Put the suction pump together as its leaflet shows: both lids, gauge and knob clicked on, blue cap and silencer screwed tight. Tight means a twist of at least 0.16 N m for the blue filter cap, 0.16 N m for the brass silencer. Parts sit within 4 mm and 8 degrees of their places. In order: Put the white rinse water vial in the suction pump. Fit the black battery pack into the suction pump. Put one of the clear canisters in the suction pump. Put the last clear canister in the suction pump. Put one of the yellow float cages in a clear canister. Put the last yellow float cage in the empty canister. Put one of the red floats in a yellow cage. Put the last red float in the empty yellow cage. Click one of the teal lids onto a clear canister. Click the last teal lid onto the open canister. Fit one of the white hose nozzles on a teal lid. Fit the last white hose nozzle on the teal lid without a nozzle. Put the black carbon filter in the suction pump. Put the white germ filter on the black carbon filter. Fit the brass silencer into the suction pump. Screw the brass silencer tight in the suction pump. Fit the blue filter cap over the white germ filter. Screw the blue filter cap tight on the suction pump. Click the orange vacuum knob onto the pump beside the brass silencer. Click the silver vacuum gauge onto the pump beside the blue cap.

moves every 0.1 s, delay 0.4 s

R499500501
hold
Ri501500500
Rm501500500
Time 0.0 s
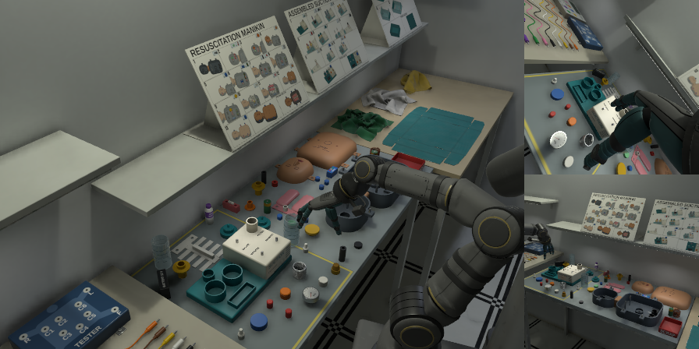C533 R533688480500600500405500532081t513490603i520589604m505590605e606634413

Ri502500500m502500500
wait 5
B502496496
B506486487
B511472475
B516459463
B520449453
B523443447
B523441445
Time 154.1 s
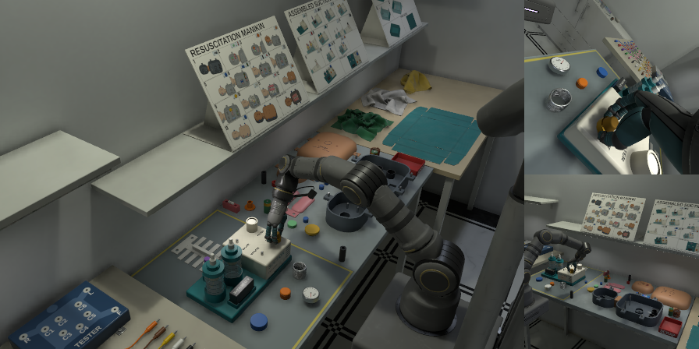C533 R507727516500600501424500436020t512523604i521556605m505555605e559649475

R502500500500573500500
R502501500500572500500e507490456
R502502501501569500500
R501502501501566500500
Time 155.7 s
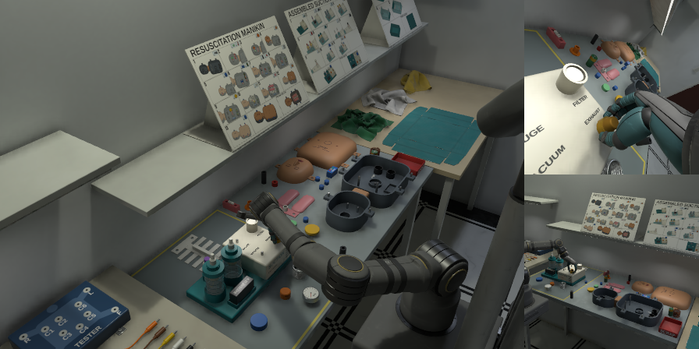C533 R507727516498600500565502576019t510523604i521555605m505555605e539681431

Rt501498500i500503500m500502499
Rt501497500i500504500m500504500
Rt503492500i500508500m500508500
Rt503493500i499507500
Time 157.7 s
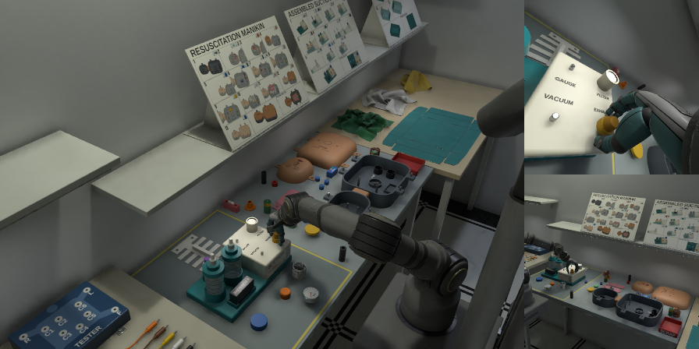C533 R508728517501600499447501585039t513513604i520566605m505564605e558644436

R498497501500427502500e484516541
R499498501499426502500i500499500m499500500
R500500501498426501500
R501501501498426500500i500501500
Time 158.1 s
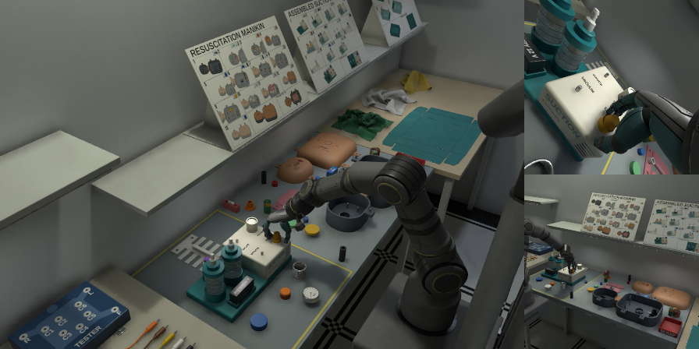C533 R507727516502600501402502518039t513513604i520565605m506565605e570636459

R502501501498426499500t500502500i500497500m500497500
R502501501498426499500t500505500i500495500m500495500e473547535
R502500501498430499500i500494500
R502501500499449499500t500504500i500495500m500495500
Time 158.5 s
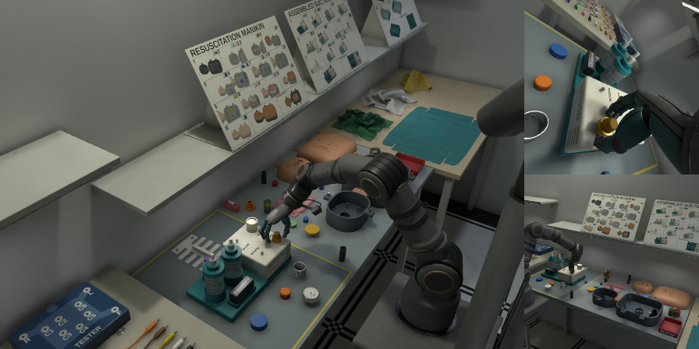C533 R507727516500600502413501450039t513513604i520564605m505565605e562644471

R502500500499471499500t500503500i500495500m500495500
Rt500503500i500494500m500495500
Rt500503500i500494500m500495500
R500500501500499500500t500503500i500499500m501500500
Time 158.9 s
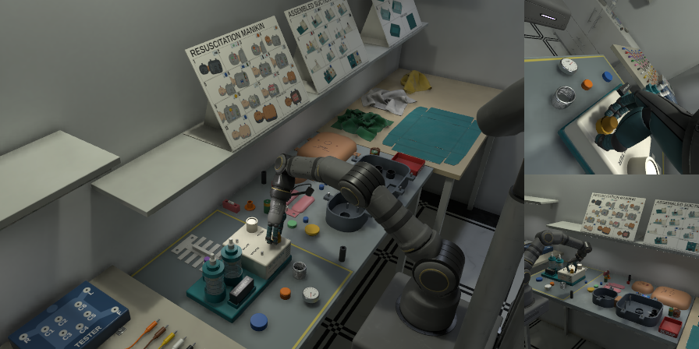C533 R507727516500600501472501404029t513518604i520558605m505560605e554657481

Rt500501500i499497499m500499499
Rt500506499i499494498m500496498
Rt501512497i498491497m500493497
R501500501500512500500t501515496i498489497m500492497
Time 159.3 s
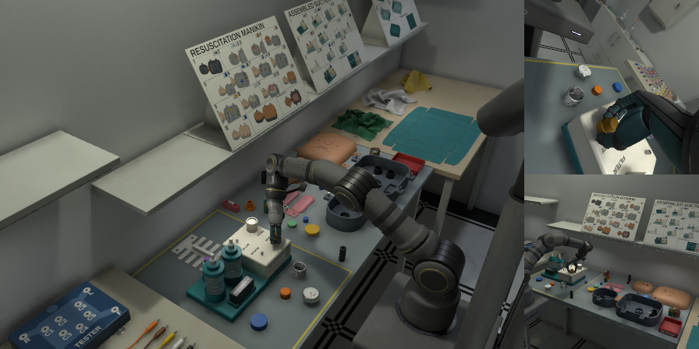C533 R507727516500600500482500402023t513520604i520555606m505557605e553659482

R501500501500533500500
R500500501500554500500m499492498
R500500501500567500500t502514496e521459471
R500499501500572501500
R501499501500573501500
R501499501500573501500
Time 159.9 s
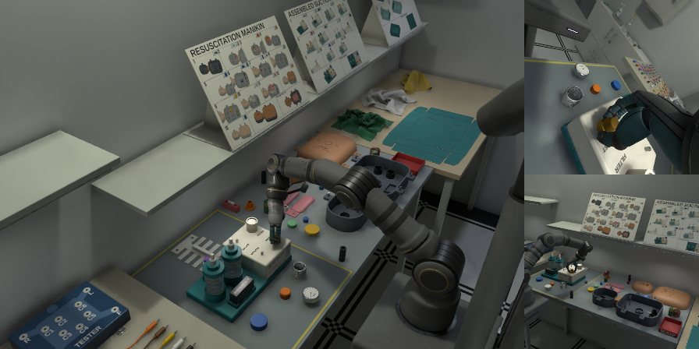C533 R507727516500600501457501410020t512522604i520554606m505555605e556654480

R501500501500573500500
R502500501500573500500e524475461
R502500501500572500500
R502501501501570500500
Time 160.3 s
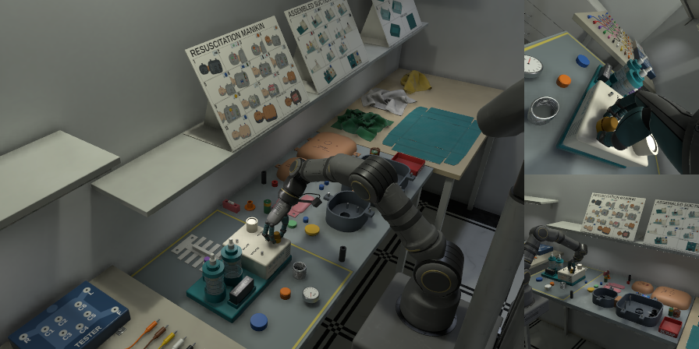C533 R507727516500600501410500457020t513521604i520554606m505554605e564642469

R502502501501567499500e479511439
R502502501501565500500
R501500501502564500500
R500499501503565500500
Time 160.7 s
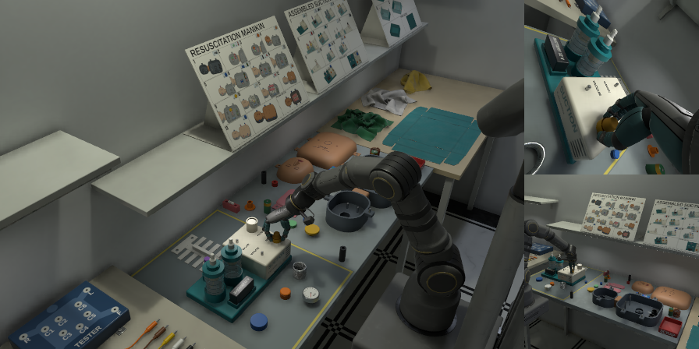C533 R507727516501600499406501534020t513522604i520554606m505554605e570635457

R500498501503568499500
R500498500502571499500
R500499500502572499500e463584493
R500499500502573499500
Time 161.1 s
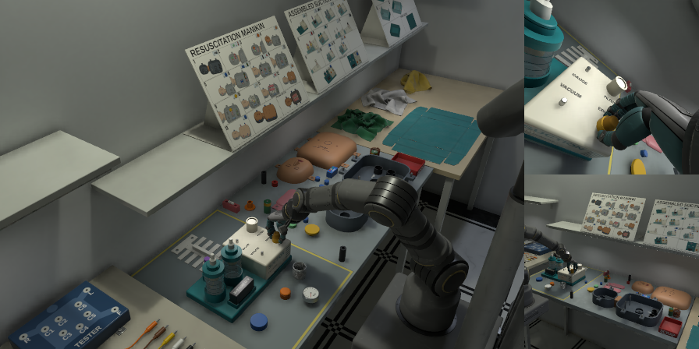C533 R507728516500600498451502587019t514523604i520555606m505554605e555649432

R501500501502574499500
R501500501501572499500t502512497i499492498m500495498
R501500501500556499500t501505499i500497499m500498499e484518550
R501499501500535499500t501500500i500501500m500501500
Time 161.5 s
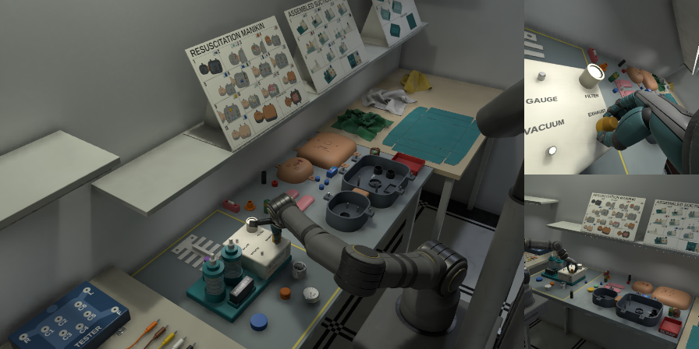C533 R507727516499600499525501597020t513522604i520554606m505554605e542676424

R501499500500517499500t501499500m500501500
Rt501499500i499502500m500501500
Rt501498500i500503500m500502500
R501500501t501495500i500506500m500506500
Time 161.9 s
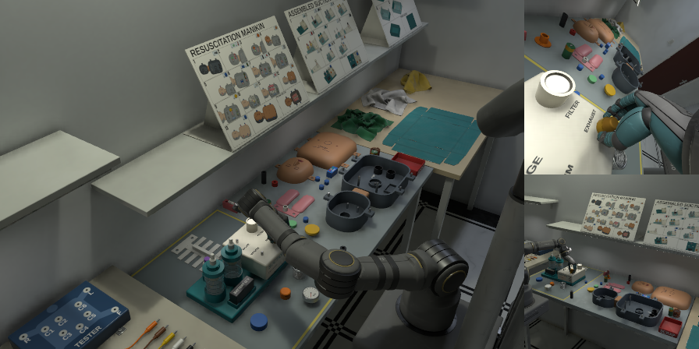C533 R507727516499600501582500557021t512521604i521554606m504555605e536684439

R501500501499500500500t500492500i500509500m500509500
Rt500495500
Rt500498500
R500500501500498500500m501501499
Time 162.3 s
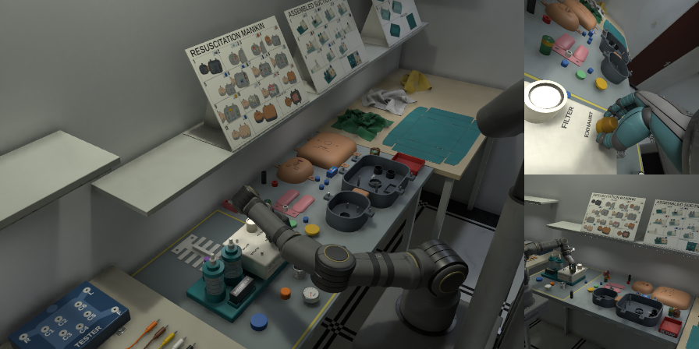C533 R507727516500600501587499549028t513518604i520558606m504558606e536684440

R500500501500484500500
R500500501500464500500m501500500
R500499500500447500500
R501499500500438500500e520479450
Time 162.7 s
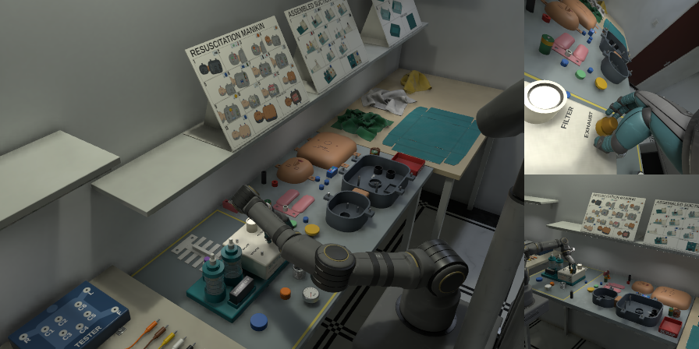C533 R507727516500600501587499549040t512513604i520565606m505565606e536684440

R501499500500435499500
R502499501501434499500
R502499501501433499500i500499500
R502500501501433500500
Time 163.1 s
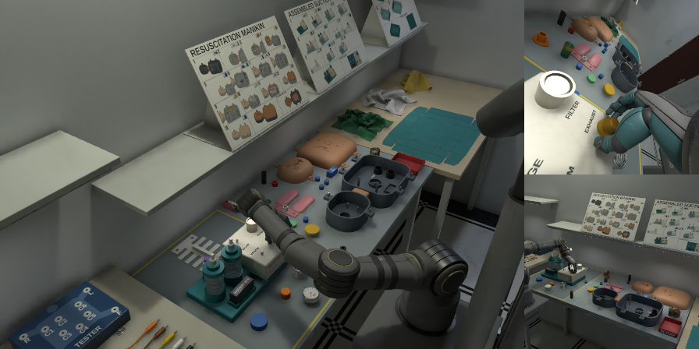C533 R507727516500600500564500577040t512513604i520566606m506565605e539680429

R502502500500434500500e546407545
R502503500500435500500
R502501500500435500500
R500500499501435500500e556449589
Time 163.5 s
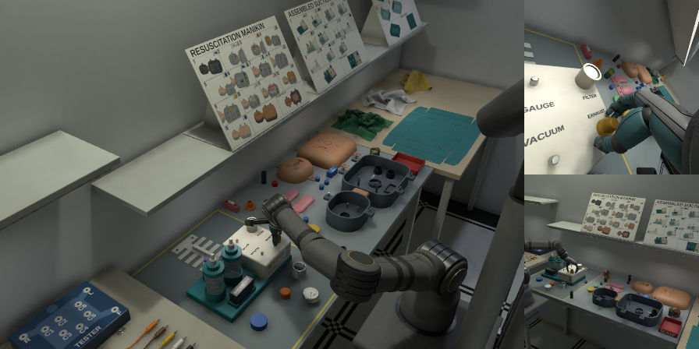C533 R507727516500600499487501599039t512513604i520565606m506565605e548663423

R497499498501434500500i501499500
R496498499501434501500t500501500m500499500
R497498500500433501500t500505500i501495500m500495500
R499499501499434501500i500495500
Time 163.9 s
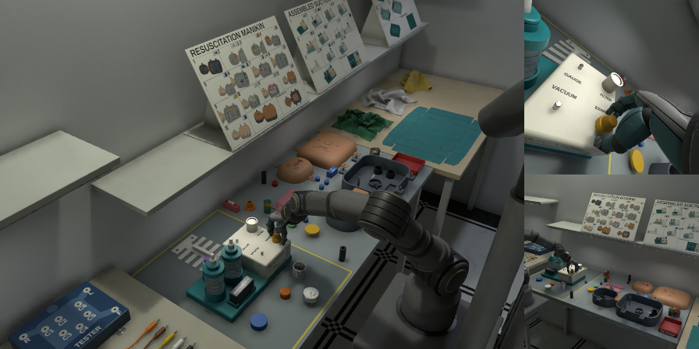C533 R508728517501600499427501568040t512513604i519567605m506565605e566637449

R501499501498447501500t500504500i500495500m500495500
R502500501498467500500t500504500i500495500m500495500
Ri500495500m500495500
R501500501499495500500t500503500i500495500m500495500
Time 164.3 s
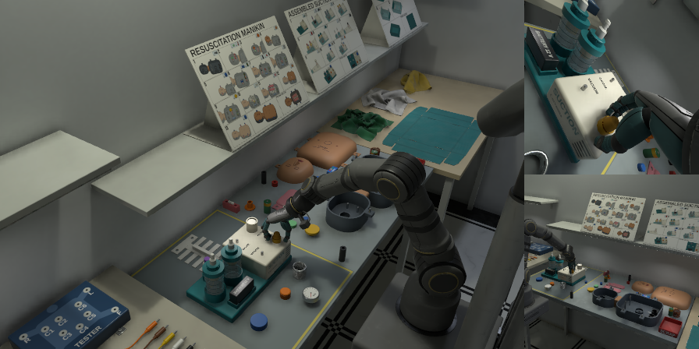C533 R507727516501600502400501503032t513517604i520562605m506561605e568637463

Rt500504500i500494500m500500499
Ri500500499m500501499
Rt500499500i500498499m500498499
R501501500500506500500t501508498i499493498m499493498
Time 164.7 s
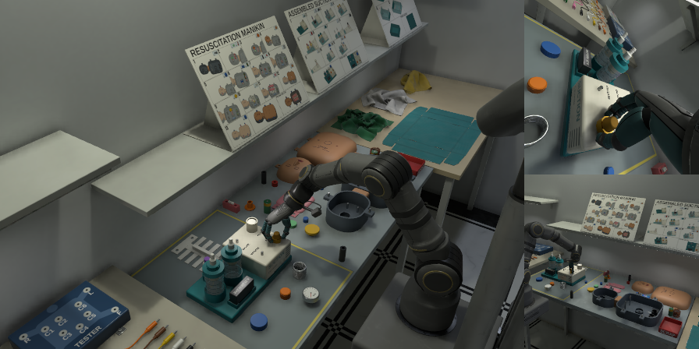C533 R507727516500600501403500475024t513520604i520557606m506557606e566640468

R500500500500523500500t502517495i498488498m499489497e506492486
R501500500500538500500t502523492i498486496m499487495
R501500501500545500500t502521493i498488496m500488496
R501500501500543500500m500489496
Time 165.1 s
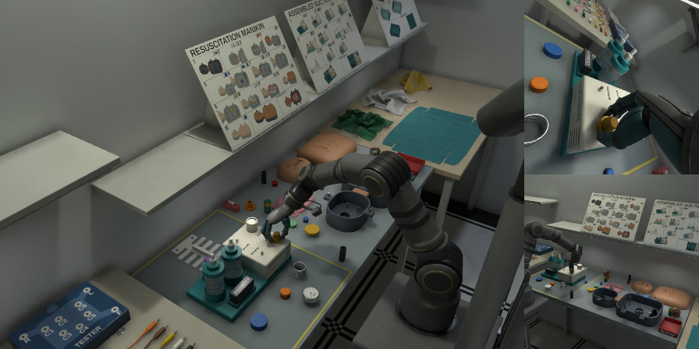C533 R507727516500600501403500475023t513521604i521557605m506558605e566640468

R501500501500539500500t503522492i497488496m500488496
R501500501500536500500
R501500501500535500500
R501500501500535500500
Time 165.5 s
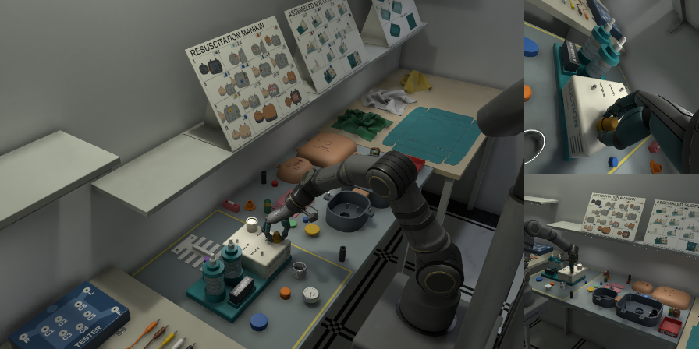C533 R507727516500600500401500516019t512523604i521554605m505555605e569636461

R501501501501535500500e483508463
R502501501501536500500
R502500502501536500500
R501500501501536500500
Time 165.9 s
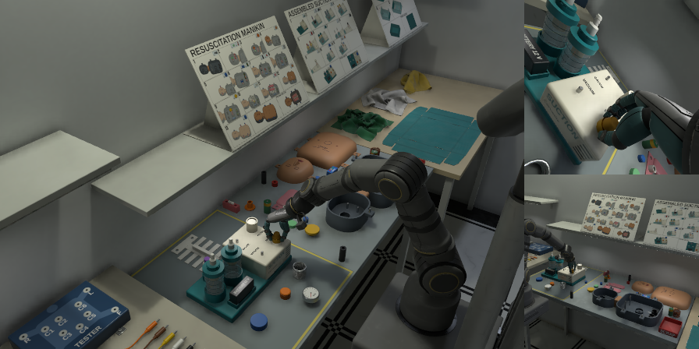C533 R507727516501600500413501549019t511523604i520555605m505556605e570635455

R501499501501536500500t509520493i498486496m499488495
R500499501501536500500
R500498501501536500500
R500499501501534500500t512520493
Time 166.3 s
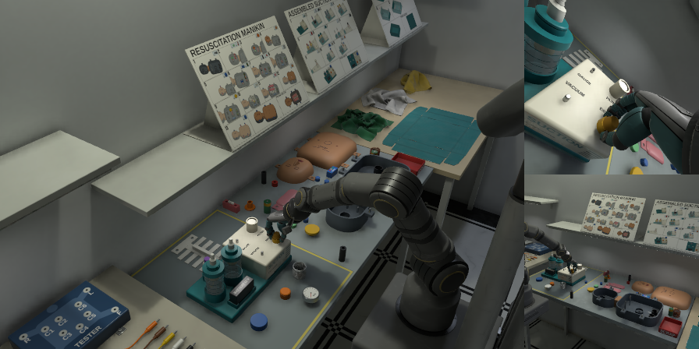C533 R507728516500600500437501578018t508525603i520555605m506555605e561641440

R501499501501528500500
R501499501501520500500t515521493
R501499501501512500500
Rt516521492i496488495
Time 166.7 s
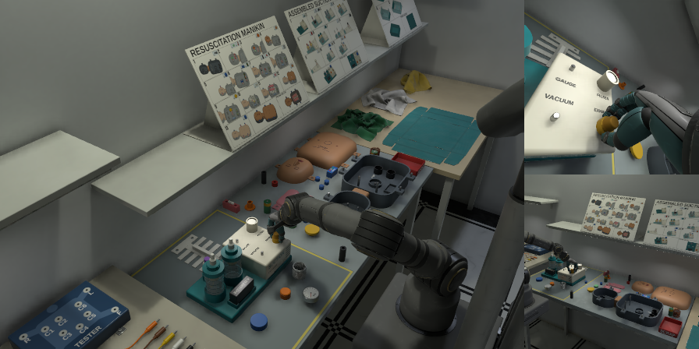C533 R507728516500600500471500596016t506525603i522553605m505555605e551657425

hold
Rt518522492
hold
Rt513520493m500490495
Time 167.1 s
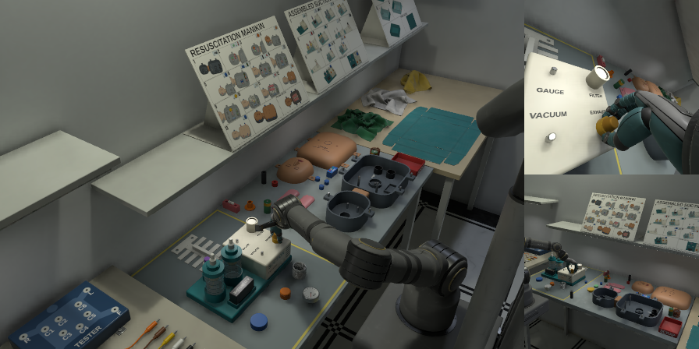C533 R507728516500600501491499600016t505525603i522553605m505554605e548664422

Rt508509498i498494498m500496498
R500498500499501500500t499500500i500499500m500501500
Rt500499500i500501500m500502500
R500498500t501498500i500502500m500502500
Rt501498500i500502500m500502500
Rt501496500i500503500m500503500
Rt504490501i499510500m500509500
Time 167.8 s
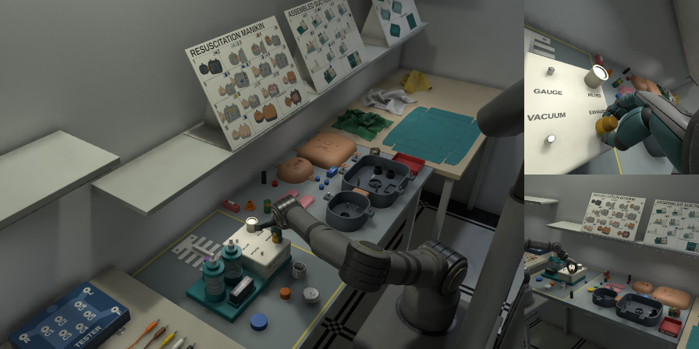C533 R507727516500600501492499600018t505524603i522554606m505555605e548664422

Rt506492501i498508500m500508500
Rm500505500
Rt504498501
R500497501
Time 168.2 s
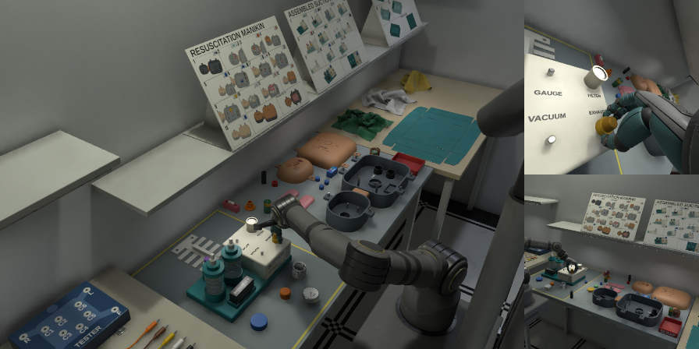C533 R507727516500600500493500600025t505520603i522558606m505559605e548664422

R500489501m501500500
R500480501500499500500t501497500i500503500m501503500e503496498
R500474499500497500500t501492500i500509500m500509500
R500473497500494500500t500491500i500509500m500509500
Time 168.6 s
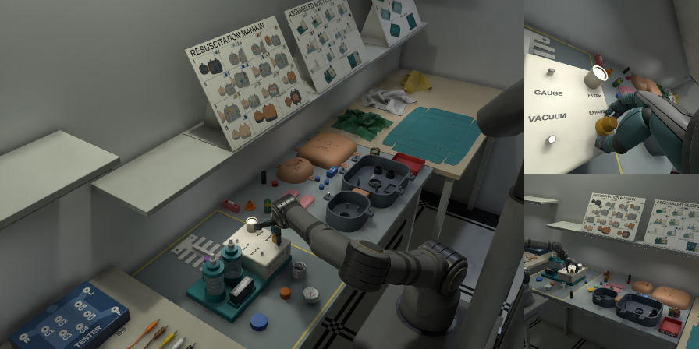C533 R507727516500600500493500600039t511513604i520565606m505565605e548664422

R500478493500487500500
R500484490500481500500
R499491485500476500500
R499495481500474500500
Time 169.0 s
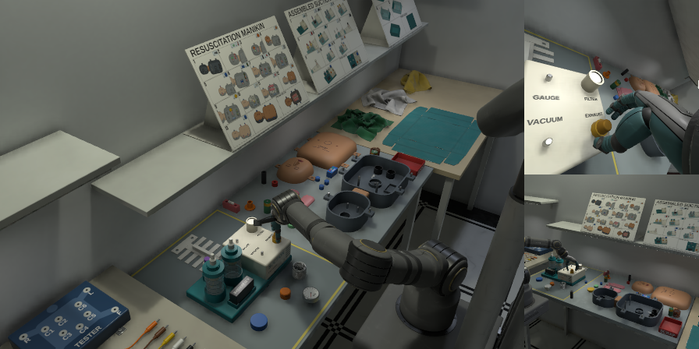C533 R507721516500600501491499600049t513509605i520570606m505571605e549662421

R498499478500474500500
R498501475499474500500
R498504472499474500500
R498506469499473500500
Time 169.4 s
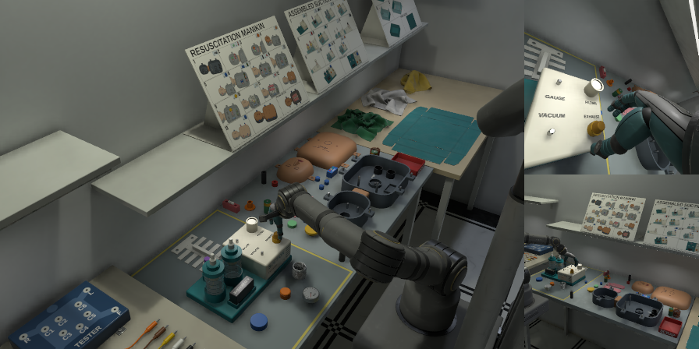C533 R507716512500600501472499596058t512504605i520574606m505574605e557653421

R498508467500473500500e533473515
R498509466500473500500e532475519
R498510465500474499500e531477524
R498512464499474499500e529477530
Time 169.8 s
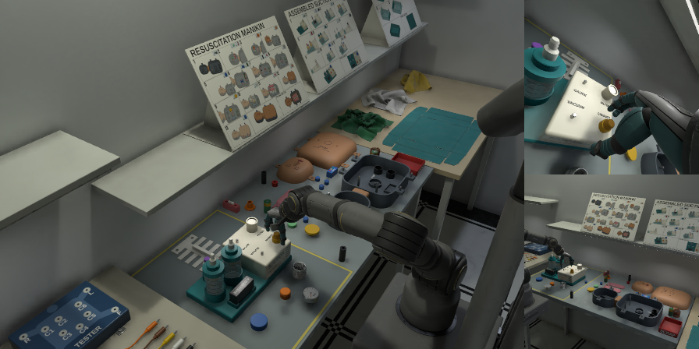C533 R506717504500600500446500584058t512504605i520574606m505574605e567642424

R497514463499474499500e526480535
R496515463499473500500e521483538
R495516464499473500500
R494516464499473500500
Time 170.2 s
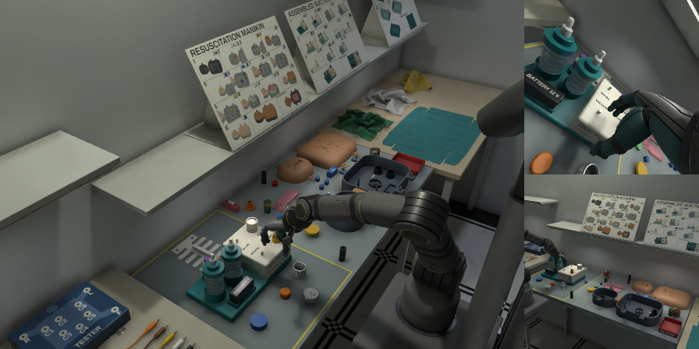C533 R505720493500600501424500565058t512504605i520574606m505574605e577635431

R493517465499474500500
R491517465500474501500
R489518467500473501500
R488519468499473501500
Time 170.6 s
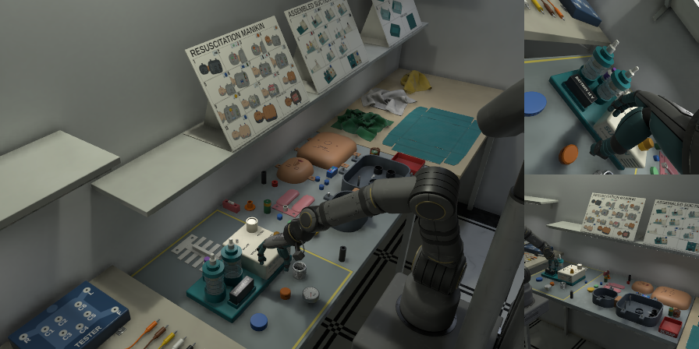C533 R504725481501600500408501540058t512504605i520574606m505574605e582630442

R487521470499473500500
R487522471499473500500
R487522474500475500500
R487522477500478501500e472515491
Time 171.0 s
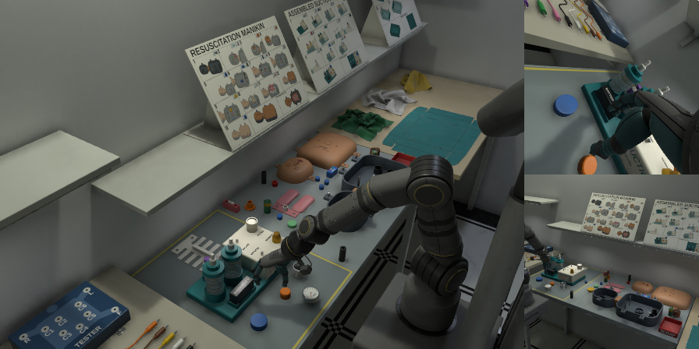C533 R501731470501600501401500513058t512504605i520574606m505574605e579631447

R488520482
R490517486
R494510492
R497505496499499500500
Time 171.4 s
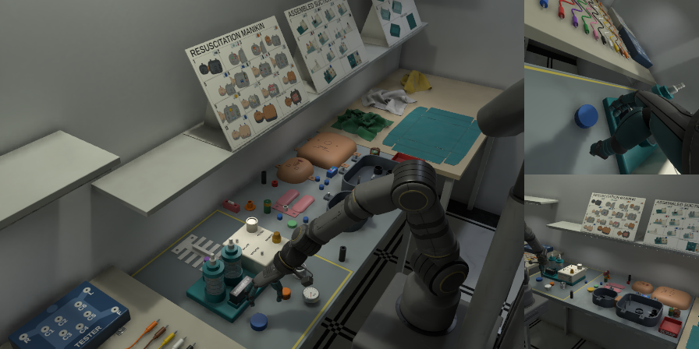C533 R497737461501600500401501484058t512504605i520574606m505574605e571634446

hold
hold
hold
R500504501
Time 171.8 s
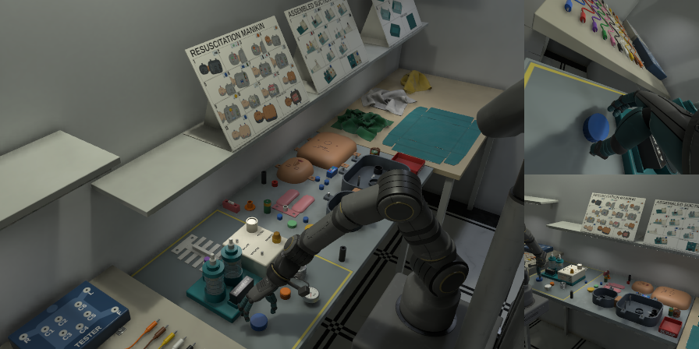C533 R494743457500600500403500475058t512504605i520574606m505575605e566637444

R500508501
R500512501
R500512501t500501500i500498500m500497500
R500510501t500503500i500496500m500495500
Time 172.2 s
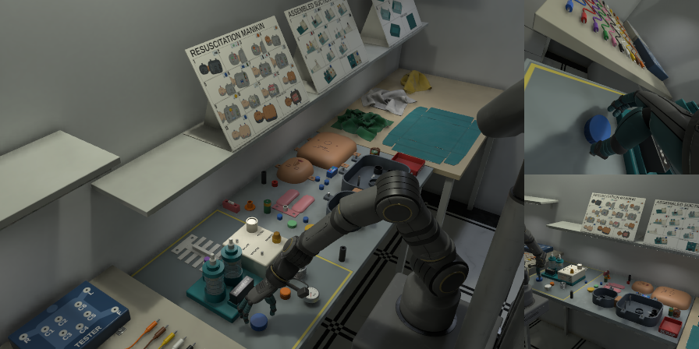C533 R494743456500600500403500475058t512504605i520574606m505575605e565638444

R500508500m500495500
Rt500503500i500496500m500495500
Rt500503500i500496500m500495500
Rt500503500i500495500m500495500
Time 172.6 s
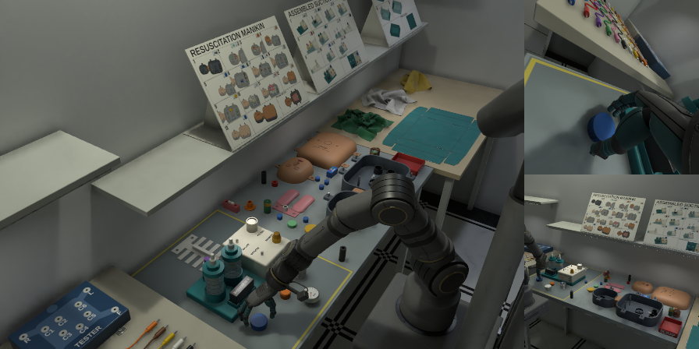C533 R494747456500600500403500475055t512505605i520573606m505572605e563639443

Rt500503500i500495500m500495500
Rt500503500i500495500m500495500
Rt500504500i500494500m500495500
Rt500499500i500494500m500501500
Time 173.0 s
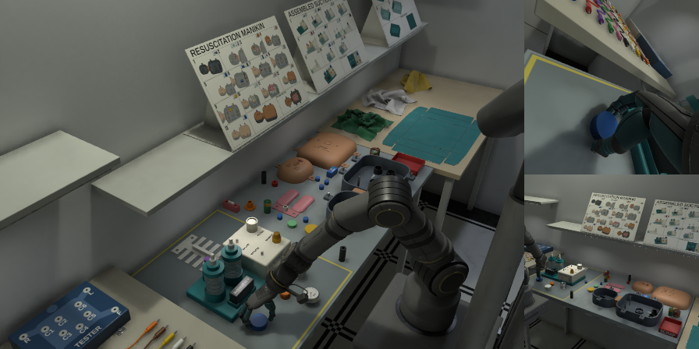C533 R494748456500600500403500475046t512508605i520567606m505566605e562640443

Rt500502499i499498499m500498499
Rt501510499i499497499m500496499
Rt501518498i499494499m500492498
Rt501518498i499492499
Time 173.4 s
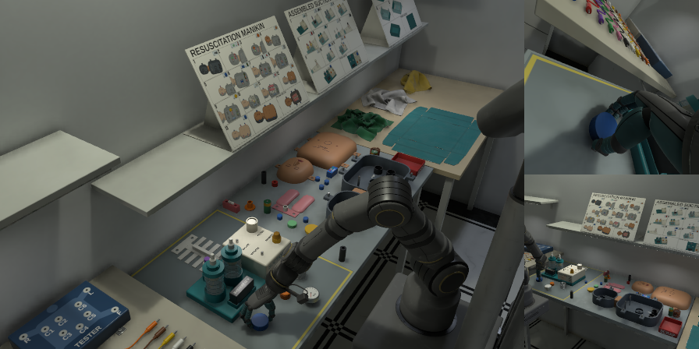C533 R494748456500600500403500475042t512508605i521562606m505563606e562640443

Rt501518497i499490498m500490497
hold
hold
R501492502t501518498
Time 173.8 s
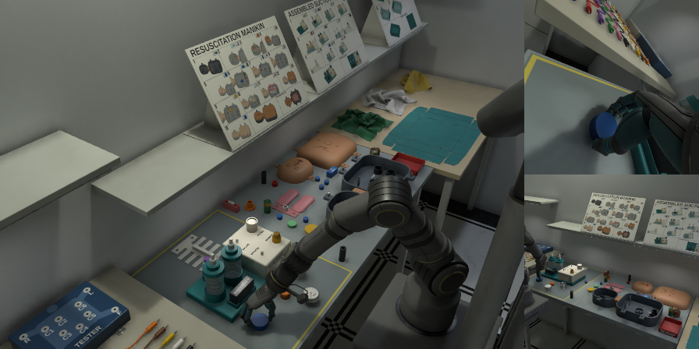C533 R494748456500600500403500475040t513510604i520562606m505562605e562640443

R502482505500501500500
R505468514
R509458526500502500500
R512454539
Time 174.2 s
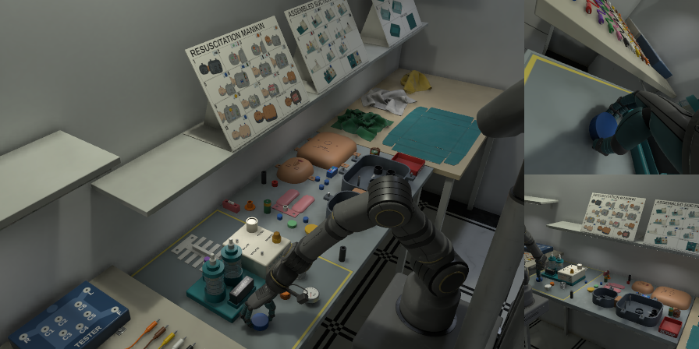C533 R494748456500600500403500475039t513510604i520562605m506562605e562640443

R514455549500502500500
R512458555500502499500
R510462560500502499500
R506465563500502499500
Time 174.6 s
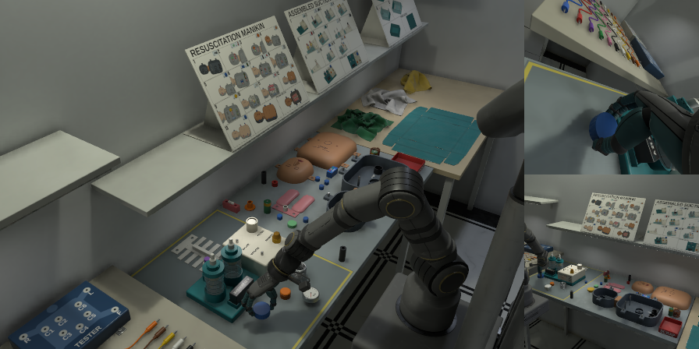C533 R496736462500600500403500476039t512510605i520561605m506562605e570635447

R503469565500502500500e491504509
R498472566500502500500
R494475567500502500500
R490478567501502500500
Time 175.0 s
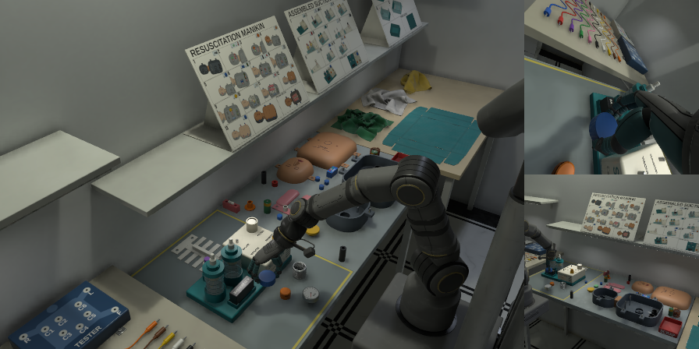C533 R499724480500600500402500478039t512510605i520561605m506562605e576632451

R486482568501502500500
R483486567500502500500
R480490566500503500500
R480499559
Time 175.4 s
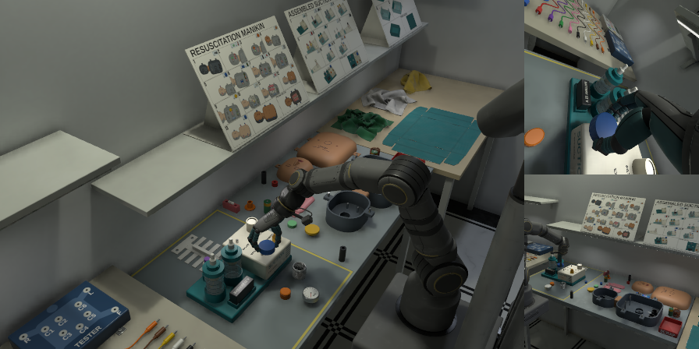C533 R497715503500600500402500481039t512510605i520561605m506562605e569636455

R482507549
R488513532
R493515518501501501500
hold
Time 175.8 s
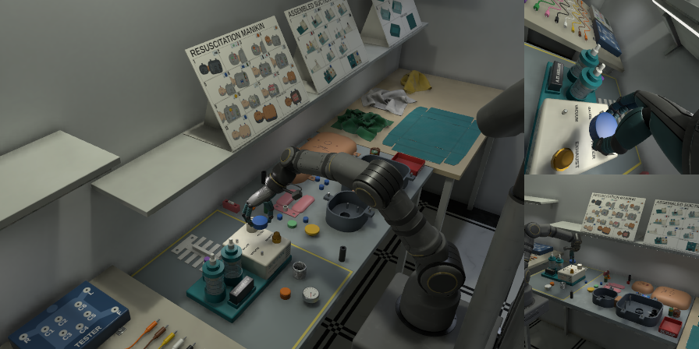C533 R492712521501600500401501483039t512510605i520561605m506562605e558645465

R499506503
hold
hold
hold
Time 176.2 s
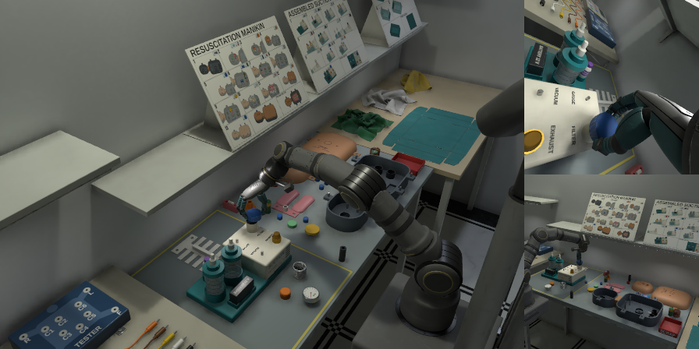C533 R489716530501600500401501484039t512510605i520561605m506562605e554652472

R498501499499500499500
R495502498
R495503499499500498500
R497503499
R499504500
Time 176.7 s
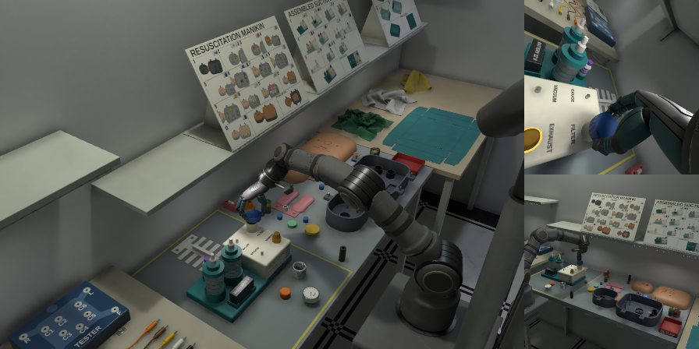C533 R489716530500600501401500484039t512510605i520561605m506562605e554652472

R500505500
R500508500e496504499
R500510501
R500508500500503500500
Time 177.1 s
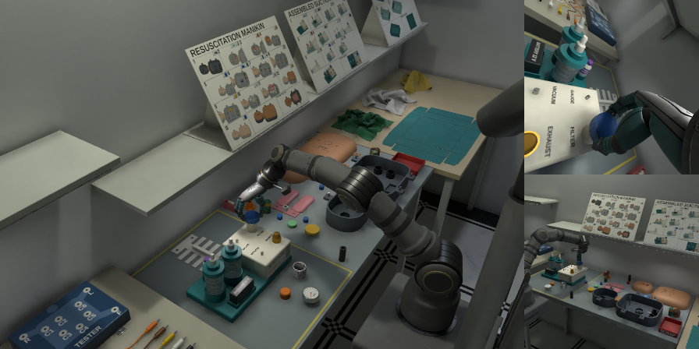C533 R488717529502600500401502484039t512510605i520561605m506562605e553653472

R501505501500507500500
R501502501500517500500
R501501501500528500500
R501501502500545500500
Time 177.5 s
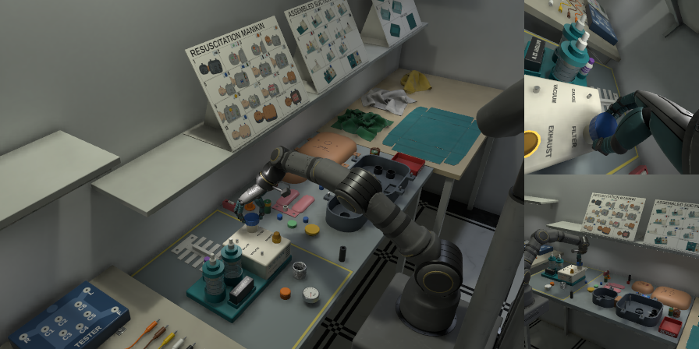C533 R487720529502600499401502484039t512510605i520561605m506562605e552654472

R501501502500559499500e495491453
R502502502500568499500
R503502502500572500500e475522437
R503501502501574500500
